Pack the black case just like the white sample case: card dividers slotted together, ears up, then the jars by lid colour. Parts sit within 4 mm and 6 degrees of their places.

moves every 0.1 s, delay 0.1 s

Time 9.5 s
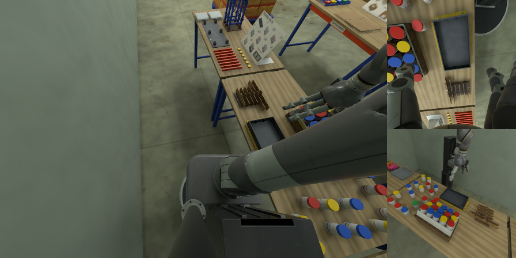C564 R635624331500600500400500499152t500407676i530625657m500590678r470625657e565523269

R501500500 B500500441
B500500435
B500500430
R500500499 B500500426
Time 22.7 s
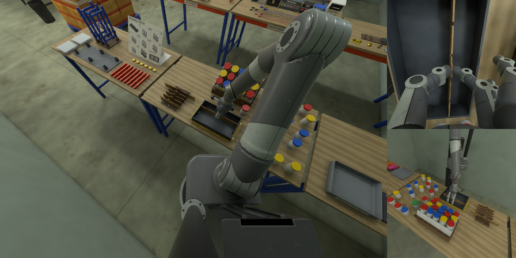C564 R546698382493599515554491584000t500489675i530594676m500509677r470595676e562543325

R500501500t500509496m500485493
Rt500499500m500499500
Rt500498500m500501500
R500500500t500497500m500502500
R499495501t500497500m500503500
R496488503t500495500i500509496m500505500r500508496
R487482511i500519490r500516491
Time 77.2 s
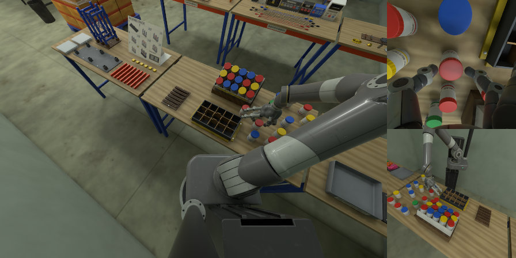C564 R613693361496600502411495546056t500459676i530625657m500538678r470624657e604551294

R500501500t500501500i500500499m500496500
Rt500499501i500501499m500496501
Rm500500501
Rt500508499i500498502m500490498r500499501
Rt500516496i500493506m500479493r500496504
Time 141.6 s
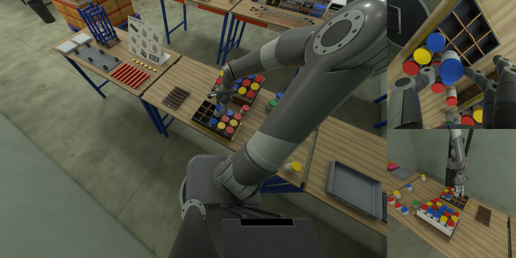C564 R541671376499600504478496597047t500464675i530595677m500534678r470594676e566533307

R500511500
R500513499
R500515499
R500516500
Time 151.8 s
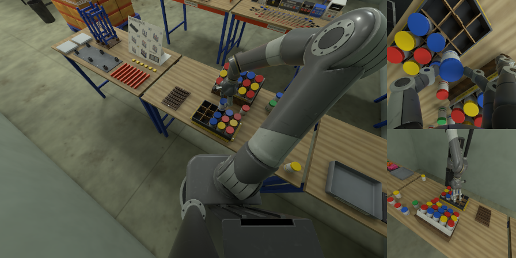C564 R549671389499600504478496597047t500464675i530599675m500534678r470608670e573539313

hold
R500504500
R500509500
R500511500500501500500
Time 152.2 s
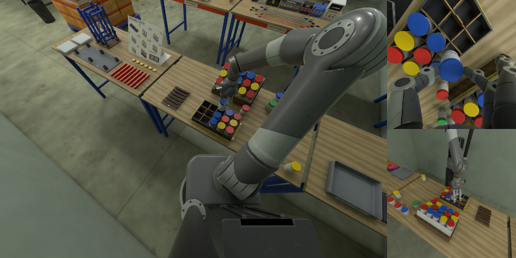C564 R549672389499600504478496597047t500464675i530599675m500534678r470608670e573540314

R500512500
R500515499
R500516499
R500517500
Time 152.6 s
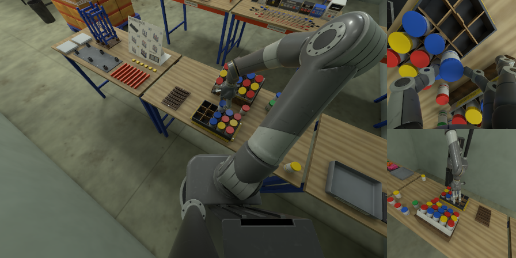C564 R550678389499600504478496598047t500464675i530599675m500534678r470608670e574542317

R500518500
R500520500
R500522500e503512512
R500518500e503510510
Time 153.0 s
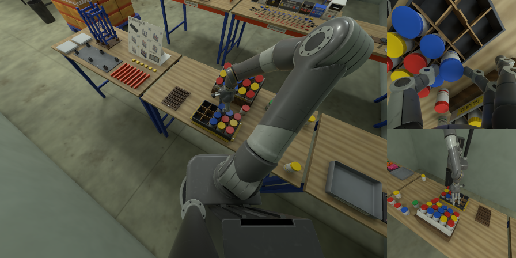C564 R550687389499600504478496598047t500464675i530599675m500534678r470608670e575546322

R500512500t500515497m500477494e501506506
R500505500t500505499m500492498e500503503
R500502499t500499500m500501500e500501501
Rt500498500m500502500
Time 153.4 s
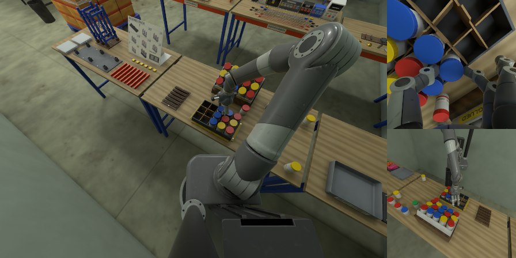C564 R549692389499600504478496598048t500463676i530599675m500534678r470608670e575550325

Rt500497500m500503500
Rt500496500m500503500
R500500500t500494500i500513492m500506500r500508494
Rt500496500i500519488r500509493
Ri500519487m500503500r500509493
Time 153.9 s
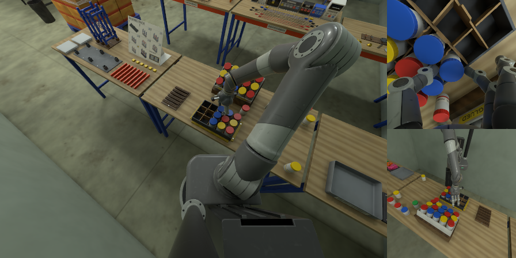C564 R550693389499600504478496598057t500459676i530601674m500539678r470609670e575550325

R500499500i500512491r500510491
R500493500r500508493
R501485500i500505496r500506495
R502472500i500505496r500504497
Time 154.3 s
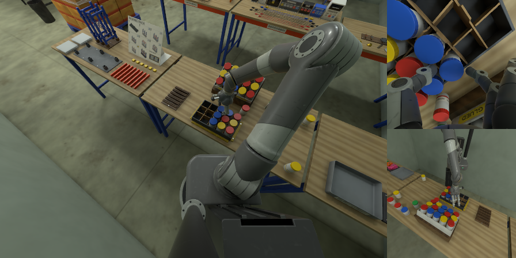C564 R549691389499600504478496598062t500457676i530618663m500542678r470621660e575549324

R503460501i500505496
R506452502
R510449503i500502498e498481472
R517450505e500484474
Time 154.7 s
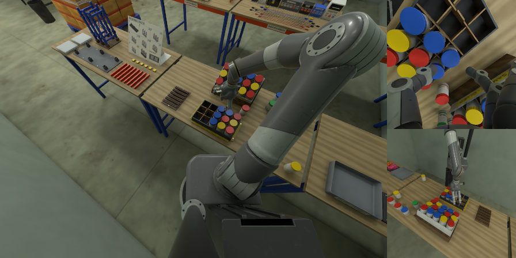C564 R551675390499600505478495598062t500457676i530623658m500542678r470625657e574541315

R524453507i500501499e500488478
R531460509500499498500e501492484
R538469511500498495500
R546481513501497494500
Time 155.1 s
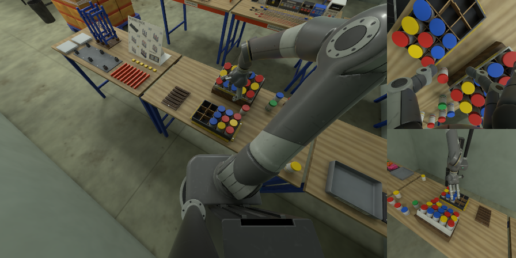C564 R561654392500600505477495597062t500457676i530624657m500542678r470625657e573535305

R550491514501497494500
R551496514501497495500
R551499515501498495500
R552500514501498495500e517513507
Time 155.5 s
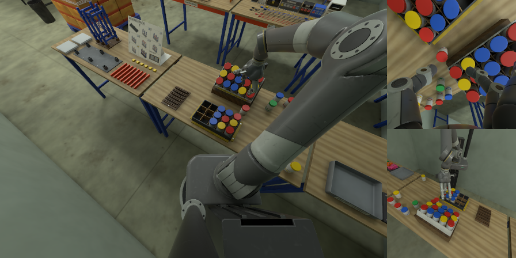C564 R583648398508599507472496596062t500457676i530625657m500542678r470625657e577537305

R551501514502498495500e518514506
R551501514502498495500
R550500514502498495500
R550499515502498495500
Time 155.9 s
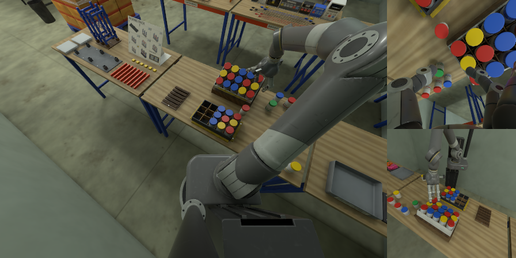C564 R606649405514599509469496595062t500457676i530625657m500542678r470625657e584543308

R551500515502497495500
R551500514502497495500
R551501514502498495500e517520509
R550503514502498495500
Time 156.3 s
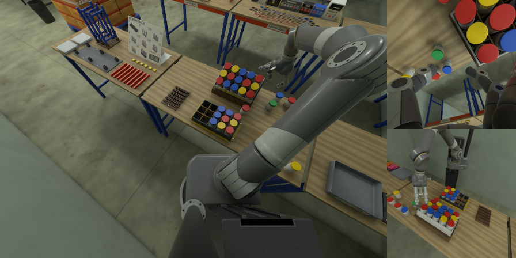C564 R629648412520597512465496594062t500457676i530625657m500542678r470625657e591550313

R549507514503497494500
R546515514503497494500
R542524512503497494500
R533531510
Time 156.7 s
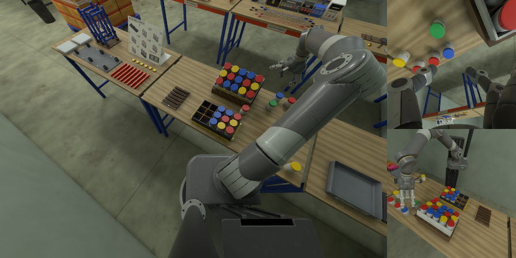C564 R652652418527595515461496592062t500457676i530625657m500542678r470625657e598562318

R525535508
R517539506
R512541505e510527506
R508541503e509525505
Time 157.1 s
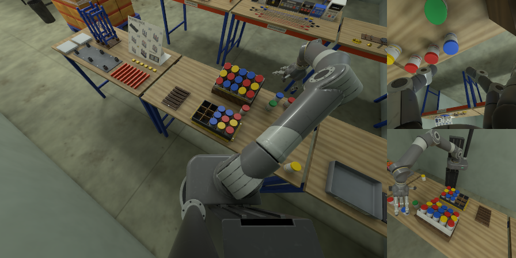C564 R664668421529594516460496591062t500457676i530625657m500542678r470625657e603575324

R504539501501500499500e506520505
R500530502e503514503
R499518501
R500508500
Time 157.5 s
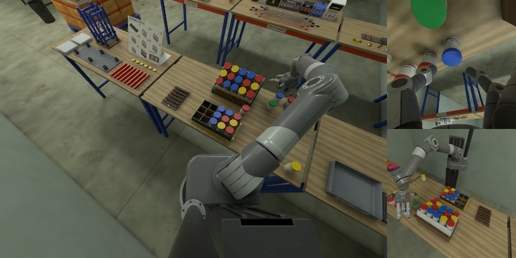C564 R666684422530594517460496591062t500457676i530625657m500542678r470625657e606585326

hold
hold
hold
R500504500
R500509501
